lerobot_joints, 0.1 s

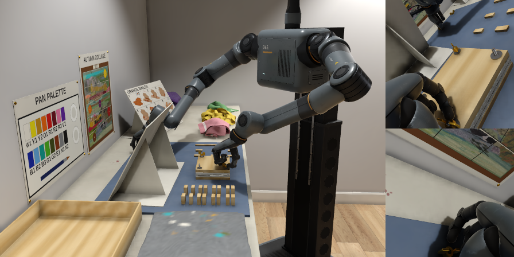R joints 31 54 -60 82 23 -75 114, 585 -401 8, 1 -1 -100, 42 -91 1, 13, tips 17 26 107, 26 66 109, 6 44 75, -13 40 67. L joints 47 66 -89 122 31 -28 32, 430 80 54, 0 1 -100, -50 86 0, 1, tips 17 -33 107, 25 -56 108, 6 -45 65, -13 -42 58. Torso joints 736. Base. Camera 1155 1179 557, -46 -85 -26, -88 48 -2
{"right_j1.pos": 31.2, "right_j2.pos": 53.6, "right_j3.pos": -60.3, "right_j4.pos": 82.1, "right_j5.pos": 23.2, "right_j6.pos": -74.5, "right_j7.pos": 113.8, "right_grip.pos": 13, "right_thumb_x.pos": 17.4, "right_thumb_y.pos": 26.0, "right_thumb_z.pos": 107.4, "right_index_x.pos": 25.7, "right_index_y.pos": 66.3, "right_index_z.pos": 108.9, "right_middle_x.pos": 5.6, "right_middle_y.pos": 43.9, "right_middle_z.pos": 74.6, "right_ring_x.pos": -13.1, "right_ring_y.pos": 40.2, "right_ring_z.pos": 66.5, "left_j1.pos": 46.6, "left_j2.pos": 65.6, "left_j3.pos": -89.5, "left_j4.pos": 121.8, "left_j5.pos": 31.3, "left_j6.pos": -28.3, "left_j7.pos": 31.8, "left_grip.pos": 1, "left_thumb_x.pos": 16.8, "left_thumb_y.pos": -32.6, "left_thumb_z.pos": 106.9, "left_index_x.pos": 24.7, "left_index_y.pos": -55.8, "left_index_z.pos": 108.5, "left_middle_x.pos": 5.6, "left_middle_y.pos": -45.0, "left_middle_z.pos": 65.1, "left_ring_x.pos": -13.4, "left_ring_y.pos": -42.0, "left_ring_z.pos": 58.0, "t1.pos": 736.2, "forward.pos": 0.0, "left.pos": 0.0, "turn_left.pos": 0.0}

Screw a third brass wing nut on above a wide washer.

{"right_j1.pos": 31.2, "right_j2.pos": 53.4, "right_j3.pos": -60.4, "right_j4.pos": 81.7, "right_j5.pos": 23.3, "right_j6.pos": -74.4, "right_j7.pos": 113.6, "right_grip.pos": 12, "right_thumb_x.pos": 16.9, "right_thumb_y.pos": 28.6, "right_thumb_z.pos": 107.9, "right_index_x.pos": 25.8, "right_index_y.pos": 64.0, "right_index_z.pos": 109.2, "right_middle_x.pos": 5.6, "right_middle_y.pos": 44.1, "right_middle_z.pos": 74.6, "right_ring_x.pos": -13.2, "right_ring_y.pos": 40.2, "right_ring_z.pos": 66.6, "left_j1.pos": 46.6, "left_j2.pos": 65.4, "left_j3.pos": -89.5, "left_j4.pos": 121.7, "left_j5.pos": 31.3, "left_j6.pos": -28.4, "left_j7.pos": 31.8, "left_grip.pos": 0, "left_thumb_x.pos": 17.5, "left_thumb_y.pos": -35.8, "left_thumb_z.pos": 105.7, "left_index_x.pos": 24.8, "left_index_y.pos": -52.9, "left_index_z.pos": 106.7, "left_middle_x.pos": 5.6, "left_middle_y.pos": -45.0, "left_middle_z.pos": 65.0, "left_ring_x.pos": -13.2, "left_ring_y.pos": -41.2, "left_ring_z.pos": 58.4, "t1.pos": 735.9, "forward.pos": -0.2, "left.pos": 0.0, "turn_left.pos": 0.0}
